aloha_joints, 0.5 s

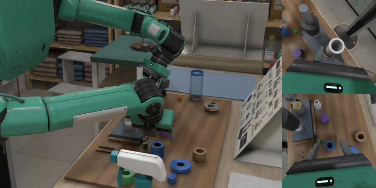R joints 68 45 -75 92 -79 65 -51, 627 -155 80, 1 57 -82, 100 -1 0, 70. L joints 71 33 -77 97 108 -83 107, 512 49 112, -40 -42 -82, -72 69 0, 34. Torso joints 693. Base. Camera 860 -1105 619, -26 88 -39, 96 29 1
[1.234, 0.576, -1.340, 1.695, 1.880, -1.453, 1.866, 0.31, 1.182, 0.791, -1.316, 1.607, -1.386, 1.129, -0.885, 0.64, 0.693, 0.000, 0.000, 0.000]

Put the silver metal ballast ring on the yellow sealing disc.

[1.202, 0.573, -1.378, 1.672, 1.850, -1.409, 1.826, 0.00, 1.182, 0.791, -1.316, 1.607, -1.386, 1.129, -0.885, 0.64, 0.693, 0.000, 0.000, 0.000]
